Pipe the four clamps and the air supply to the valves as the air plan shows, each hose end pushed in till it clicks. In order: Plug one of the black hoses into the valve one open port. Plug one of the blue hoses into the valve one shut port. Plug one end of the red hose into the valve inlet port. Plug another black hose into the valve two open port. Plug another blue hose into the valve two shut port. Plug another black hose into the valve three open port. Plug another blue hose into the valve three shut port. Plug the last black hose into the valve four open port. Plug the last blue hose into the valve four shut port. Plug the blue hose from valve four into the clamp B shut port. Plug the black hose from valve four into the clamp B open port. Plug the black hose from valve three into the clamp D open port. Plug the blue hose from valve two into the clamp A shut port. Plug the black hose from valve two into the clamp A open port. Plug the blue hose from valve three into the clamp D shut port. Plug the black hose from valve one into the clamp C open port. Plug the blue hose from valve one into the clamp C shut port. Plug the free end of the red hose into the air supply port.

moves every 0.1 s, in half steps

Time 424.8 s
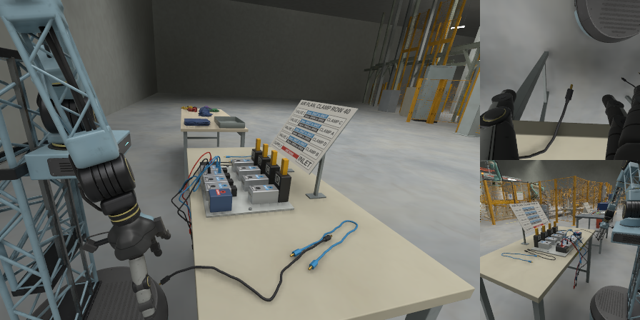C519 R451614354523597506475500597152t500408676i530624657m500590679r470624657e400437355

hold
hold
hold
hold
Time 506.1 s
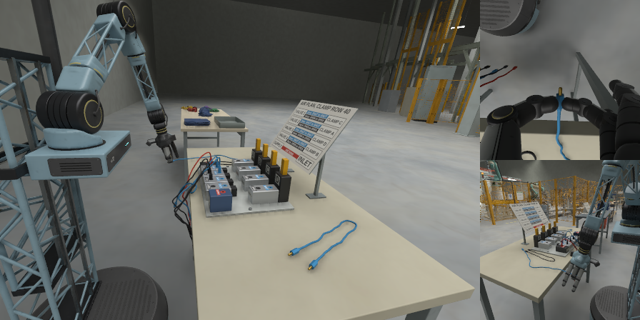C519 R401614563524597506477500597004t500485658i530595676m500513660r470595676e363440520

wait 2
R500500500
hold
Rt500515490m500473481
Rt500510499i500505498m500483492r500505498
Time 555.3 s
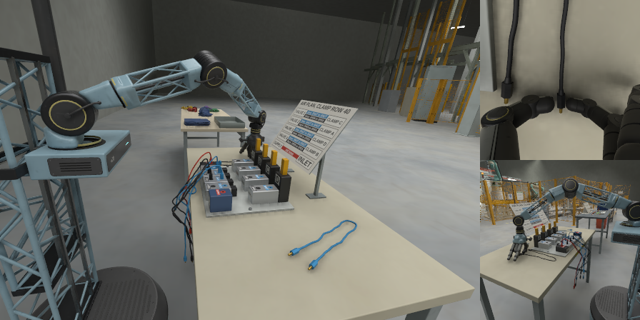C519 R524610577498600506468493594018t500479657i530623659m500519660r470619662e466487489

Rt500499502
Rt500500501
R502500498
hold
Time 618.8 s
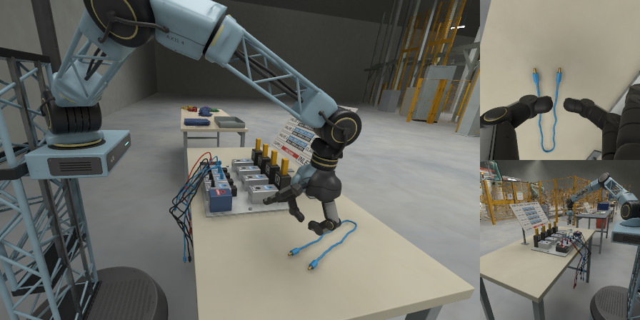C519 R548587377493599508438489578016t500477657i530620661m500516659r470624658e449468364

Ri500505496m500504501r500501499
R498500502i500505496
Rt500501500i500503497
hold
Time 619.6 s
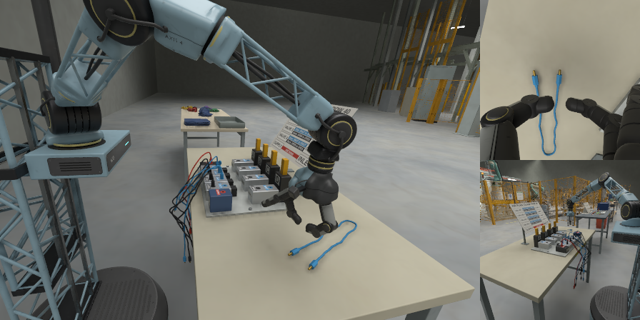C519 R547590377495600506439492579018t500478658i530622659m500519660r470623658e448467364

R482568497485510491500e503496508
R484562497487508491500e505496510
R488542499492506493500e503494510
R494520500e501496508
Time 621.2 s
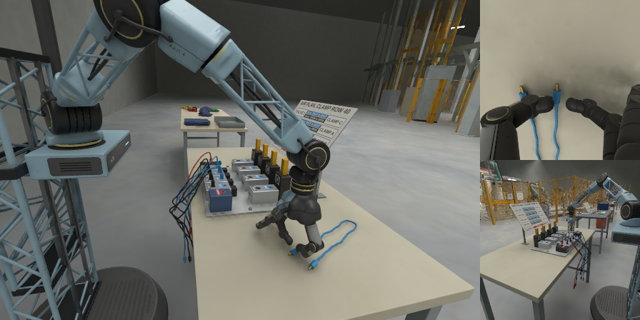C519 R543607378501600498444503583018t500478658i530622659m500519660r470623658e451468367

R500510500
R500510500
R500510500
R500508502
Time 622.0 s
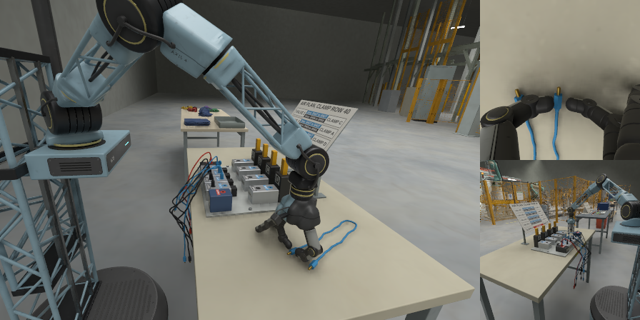C519 R543611378501600498444502583018t500478658i530623659m500519660r470623658e452470367

R500500500i500503497
Rr500502498
hold
Ri500504496
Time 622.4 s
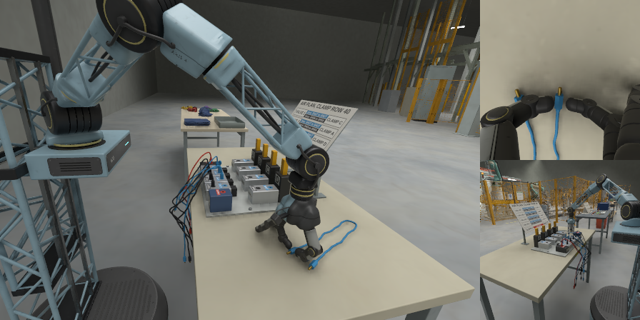C519 R543611378501600498444502583018t500478658i530623659m500519660r470623658e452470367

hold
Ri500504495
R498502502
R495502508i500504495r500503497
R495502510500500500500i500505494
R500500502504500504500i500505494
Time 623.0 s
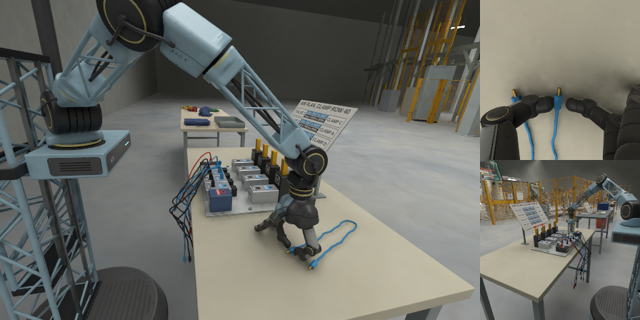C519 R543611379501600498444502583018t500478658i530623659m500519660r470624658e452470367

R504500496508500505500i500505493r500504496
R504500494506500504500i500503496r500503497
Ri500502498r500502498
hold
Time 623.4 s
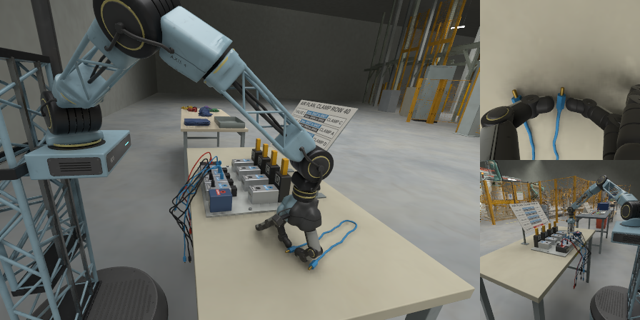C519 R543611378498600502444497583017t500479657i530622660m500519660r470624658e452473364

hold
R491500511496500496500
R483502519492500493500t500499501
R491500513498500498500
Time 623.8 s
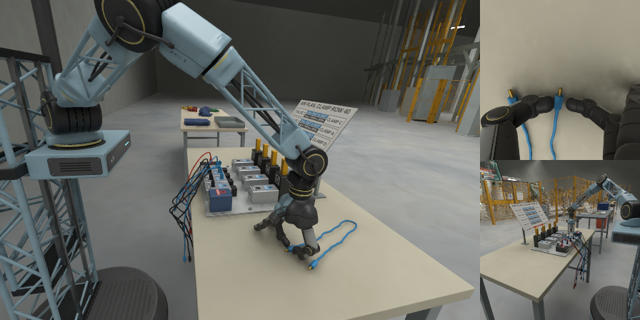C519 R541611380501600499444501583017t500479658i530622660m500519660r470623659e452469367

R502498496506500506500
hold
hold
hold
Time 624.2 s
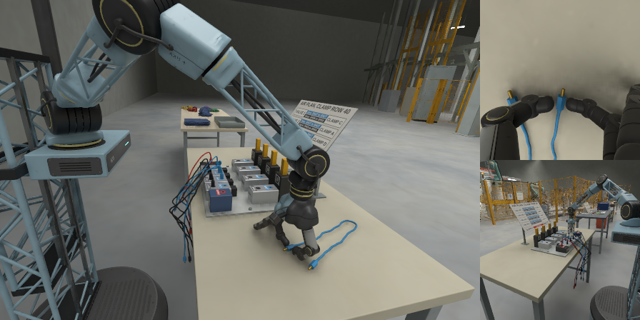C519 R542610380499600502444498583018t500478658i530621660m500519660r470623659e452471365

hold
hold
hold
R500504500504506502500
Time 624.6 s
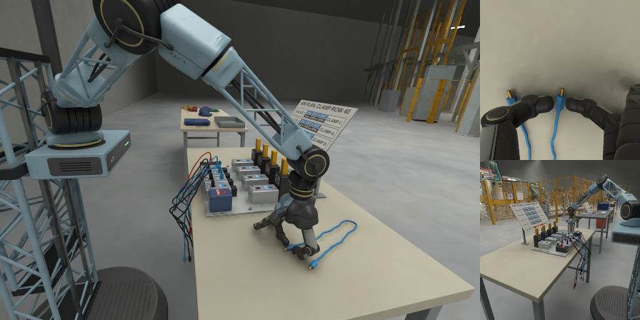C519 R542611380499600502444498583018t500478658i530621660m500519660r470623659e452471365

R498508500508516505500
R500500500500500500500
R500500500496490496500
Rt500499501
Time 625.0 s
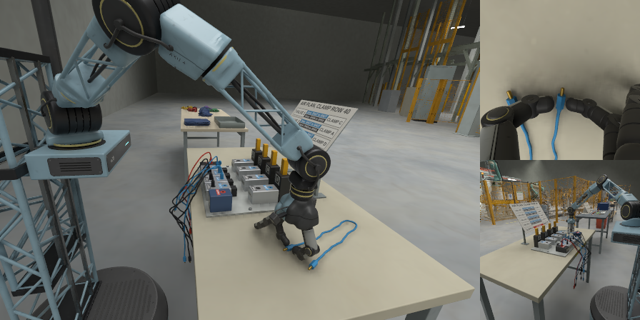C519 R542611380499600503445497583018t500478658i530621660m500519660r470623659e452471365

hold
hold
hold
Rt500501500r500502498
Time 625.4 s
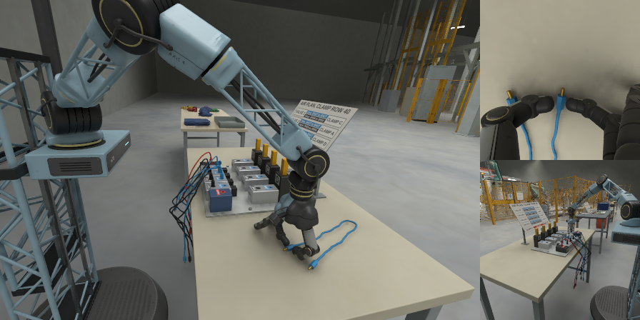C519 R542611380499600503445497583018t500479658i530621660m500519660r470623659e452471365

R500500500500498500500t500504500m500496500
Rt500505500
Rm500495500
Rt500504500m500495500
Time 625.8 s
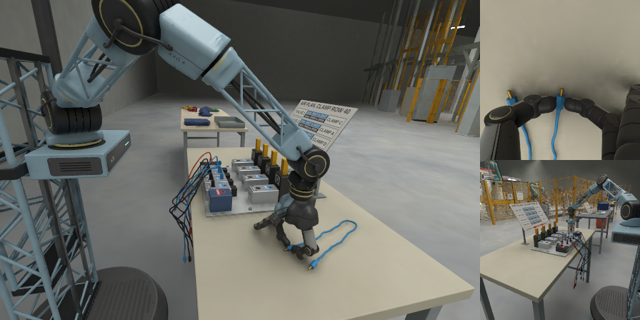C519 R542611380499600503444497583011t500482658i530621660m500516660r470622659e452471365

Rt500501499i500503498m500496498r500502498
Ri500501499r500500499
Rt500503498m500495497r500499500
Ri500498502
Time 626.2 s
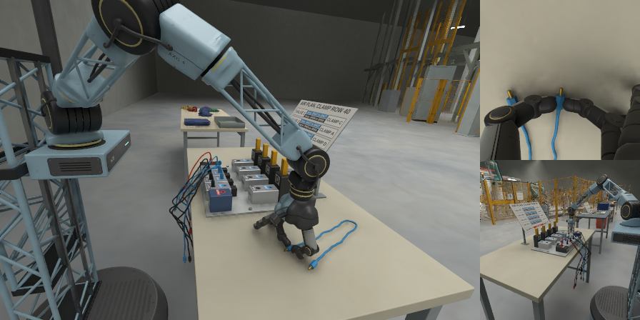C519 R542611380499600503444497583008t500483657i530622659m500514659r470618662e452471365

Ri500496503m500496499
Ri500497502r500504497
hold
R500498500i500499501
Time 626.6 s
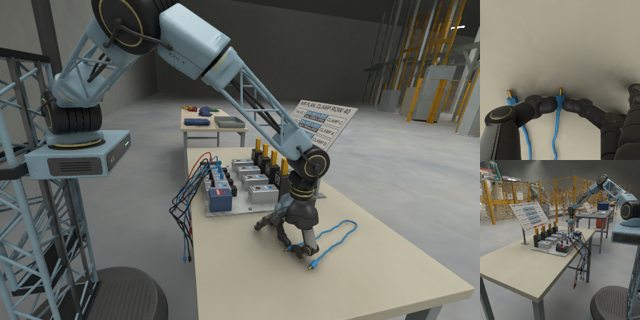C519 R542610380499600503444497583006t500484657i530619662m500513659r470618663e452471365

R500492500
R502476502
R506460506500502498500t500503499m500496498
R513438509500504494500i500498501m500495498
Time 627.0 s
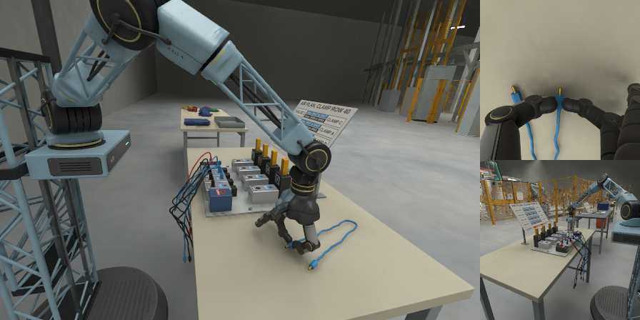C519 R542606380500600503444498583006t500484657i530618663m500513659r470620661e450468365

R519418511499504492500t500504499m500494498r500499501
R525398516499506488500t500504498i500498501m500493497
R533386520499508484500t500505497i500499501m500492496
R538376524501510484500t500506497i500498501m500491495r500499501
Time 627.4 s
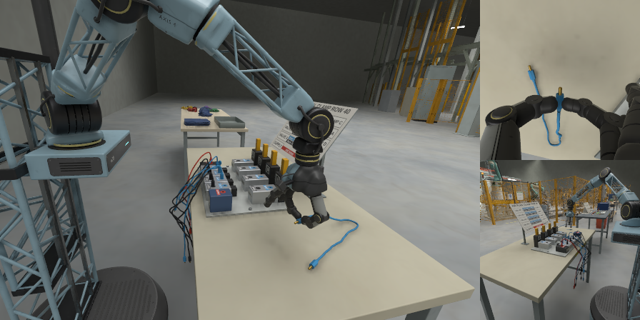C519 R548585383509600502448503586005t500484657i530615664m500513660r470620662e444456370

R540372523501510484500i500498502m500490495e463444524
R542372523501510482500e463448524
R540372524503512482500t500507496i500498501m500489494r500498501e466450526
R542372525503510482500t500508496i500498501m500488494e470456526
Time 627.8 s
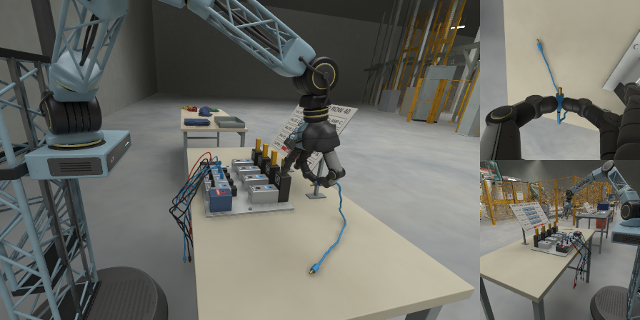C519 R556561388520598501455508589005t500484658i530614666m500513660r470619662e436444376

R542376525505510484500i500498501m500487493r500499501
R544384525507510484500t500509495m500486492r500495504
R546390525509508481500i500498501r500495504
R548400527511508481500t500510494i500498502m500485491r500499501
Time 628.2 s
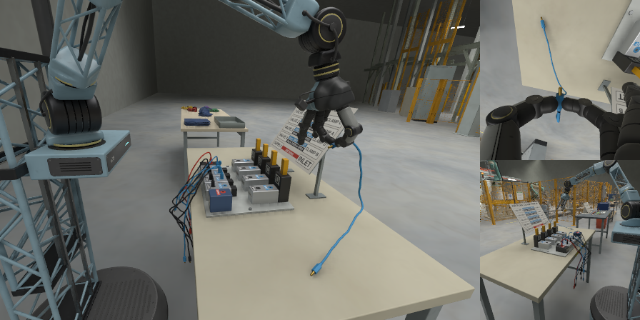C519 R567531394534594504464509593005t500485658i530611667m500513660r470614666e432437381

R550410527511508481500i500498502m500484490r500500499
R552416529513506481500
R552420531513506481500t500511494i500498501m500483490r500499500
R548428529513506481500t500511493m500482489r500494504
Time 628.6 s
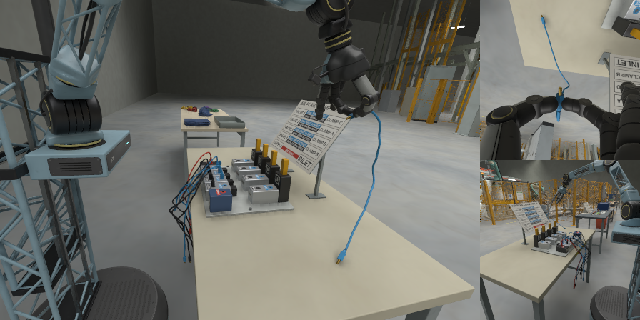C519 R578512400546588510470505595005t500485658i530609669m500513660r470613666e432436383

R542434527513506481500
R521452519511504483500t500512493i500498501m500480488r500494504
R495474508509504489500
R464504496t500513492i500497502m500479487r500497501
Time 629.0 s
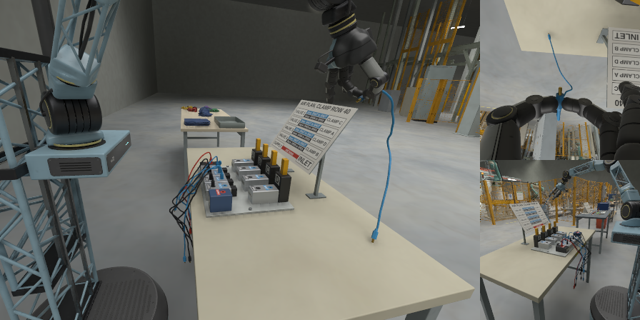C519 R583502405555582514474500597005t500485658i530607670m500513660r470607670e430435384

R437526488504500498500
R413548480502500502500t500514491i500498501m500478485r500498501e430470472
R394564473501498508500
R388572471501498510500t500515490i500498501m500477484r500498501
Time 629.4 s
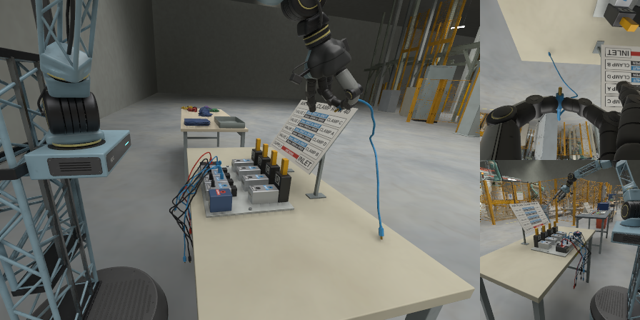C519 R565512401554583515475499597005t500485658i530604671m500512660r470604671e416428379

R388572473501498510500
R386574471501498510500t500516490i500498501m500476483r500498501
R388576471499498508500
R392578471499500508500t500516489i500497501m500474482r500498501
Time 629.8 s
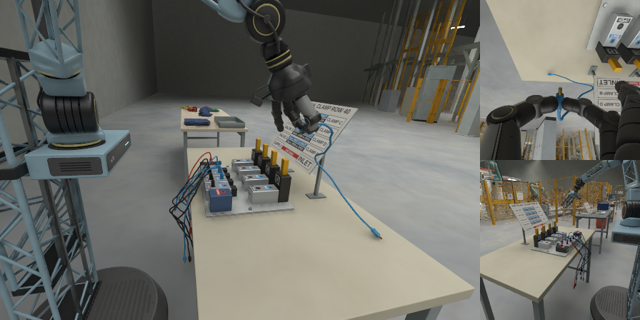C519 R544526396550585515474498597004t500485658i530603672m500513660r470602672e401423377

R394582473499500510500
R398586474499500510500t500517489i500498501m500473481r500498502
R400592474499500508500
R402594476497500508500t500518488i500498501m500472479r500497501
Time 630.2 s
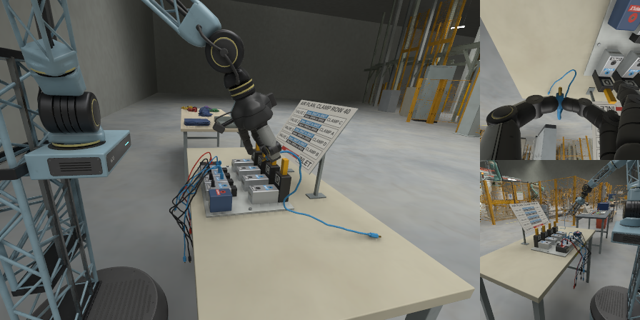C519 R519547389545588514474498597004t500485658i530600673m500513660r470601674e392421375

R406596476497500510500
R408596478495502510500t500519487i500498501m500471478r500498501
R406598478495502512500
R406594478493502514500i500498501m500470477r500498501
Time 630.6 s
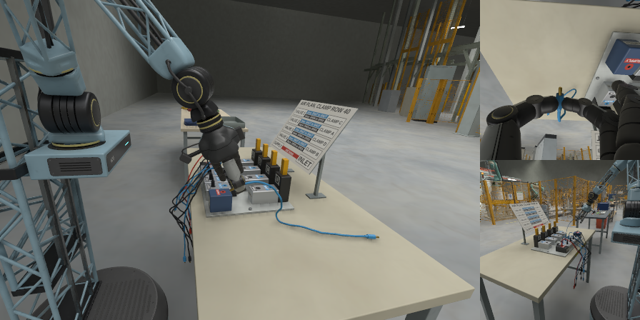C519 R498568384539591510475499597004t500485658i530598674m500513660r470598675e391421373

R408592476493500514500
R410586478493500514500t500520486i500497501m500469476r500498501
R410580478495502514500
R411570480497502514500
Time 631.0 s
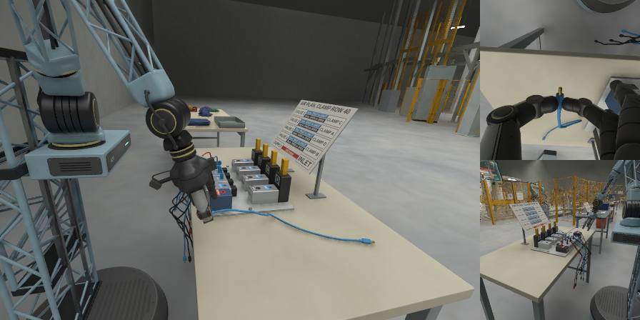C519 R479587379530595507476501597004t500485658i530595675m500513660r470596676e397423373

R413562480497500514500
R416554477497500512500
R423548481498500506500
R431546482
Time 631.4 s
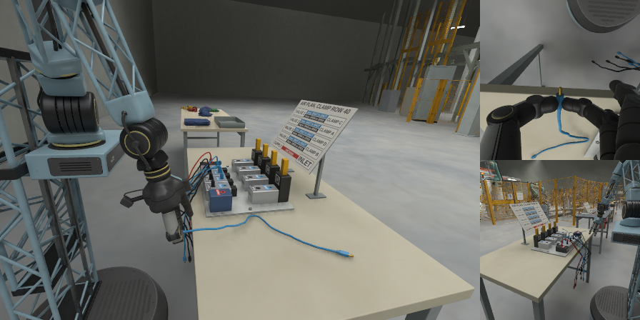C519 R460600374523597506476500597004t500485658i530595676m500513660r470595676e400426371

R441544484
R453542489
R463540492
R476534494
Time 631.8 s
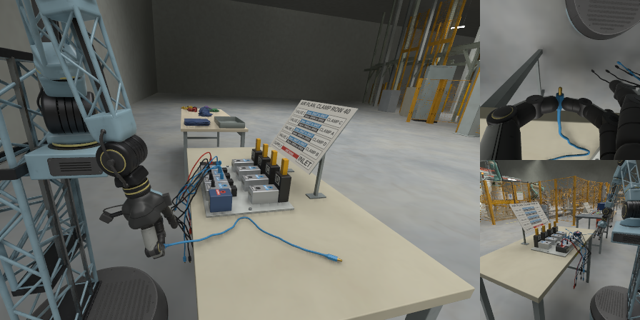C519 R450609372523597506476500597004t500485658i530595676m500513660r470595676e406430368

R484528495
R490520497
R494512498
R498506500
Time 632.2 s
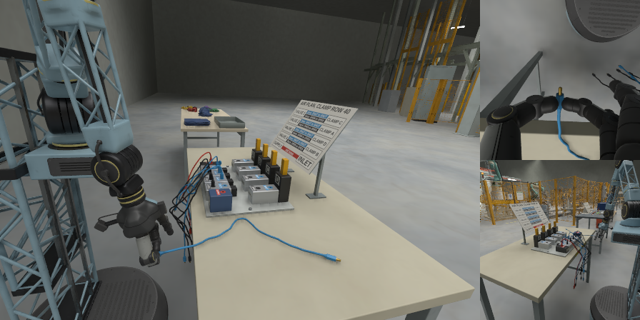C519 R447614371523597506476500597004t500485658i530595676m500513660r470595676e411433367

hold
R498500500
hold
Rt500518490i500500501m500471483r500499500
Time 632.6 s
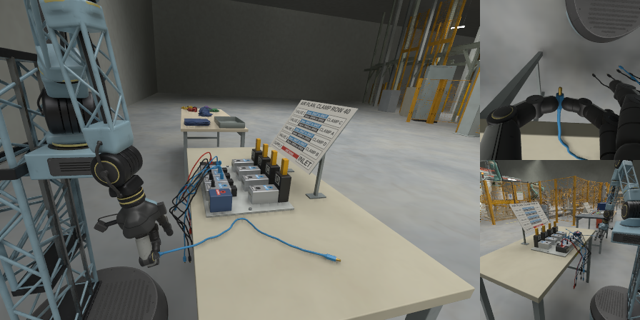C519 R447614371523597505476500597004t500485658i530595676m500513660r470595676e412433367

Rt500510495i500503499m500478488r500502499
Rt500494512i500511495m500497508r500511494
Rt500459523i500520489m500541522r500520489
Rt500433518i500520487m500567518r500520487
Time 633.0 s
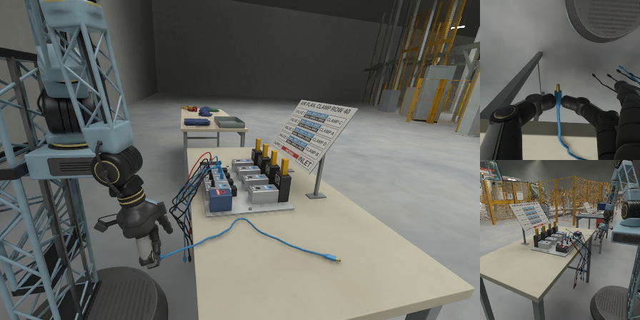C519 R447614371523597505476500597007t500482666i530602673m500511667r470602673e412433367

Rt500436506i500518486m500564508r500516489
Rt500460496m500542495r500512490
Rm500521494
Rt500490496i500503498r500504497
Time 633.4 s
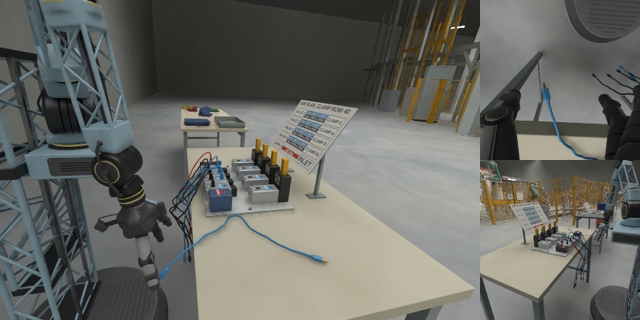C519 R447614371523597505476500597150t500414678i530623658m500586679r470623658e412433367

Rt500494498
Rt500495498m500502500
hold
hold
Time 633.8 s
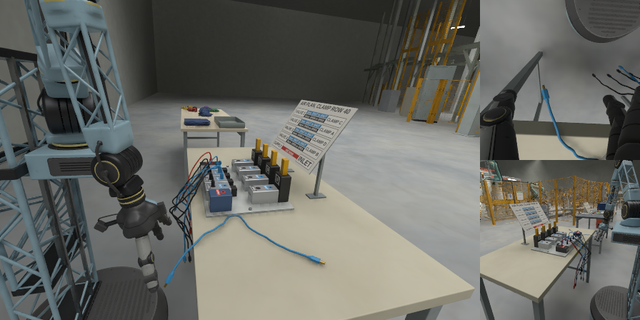C519 R447614371523597505476500597152t500408676i530625657m500591678r470625657e412433367

hold
hold
hold
hold
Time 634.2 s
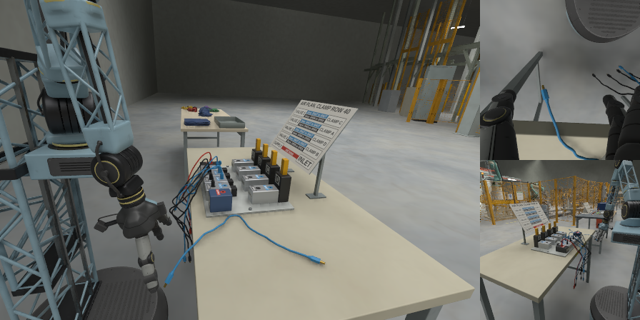C519 R447614371523597505476500597152t500407676i530625657m500591678r470625657e412433367

hold
hold
hold
hold
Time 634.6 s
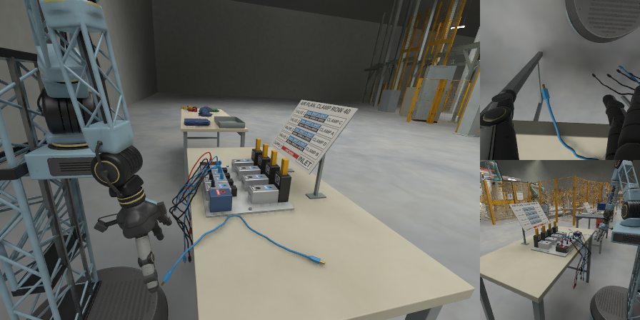C519 R447614371523597505476500597152t500407676i530625657m500591678r470625657e412433367

hold
hold
hold
hold
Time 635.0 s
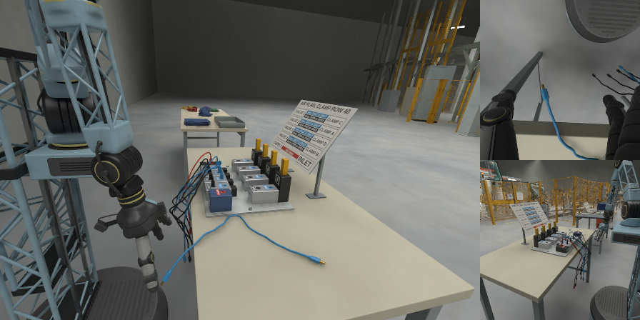C519 R447614371523597505476500597152t500407676i530625657m500591678r470625657e412433367

hold
hold
hold
hold
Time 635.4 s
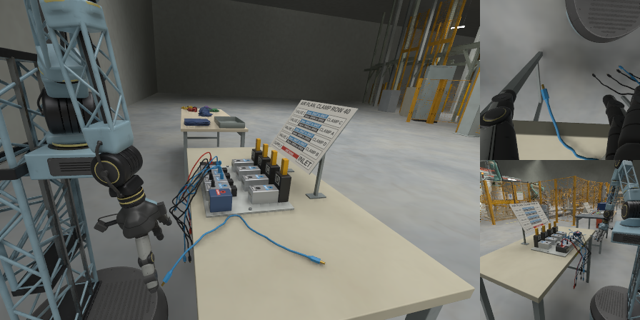C519 R447614371523597505476500597152t500407676i530625657m500591678r470625657e412433367

hold
R502502500496500502500t500503500m500497500
R504502500494502502500t500506500m500494500
R506504500492502505500t500509500m500491500
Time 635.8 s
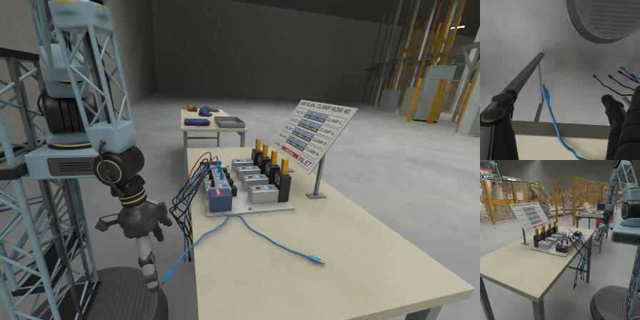C519 R447615371522598503476502597152t500411676i530625657m500587679r470625657e415433370

R506504496492502507500t500510500m500490500
R510506495492502506500t500510500m500490500
R510506495490502505500t500508499m500490499
R508506495490504503500t500507499m500490499
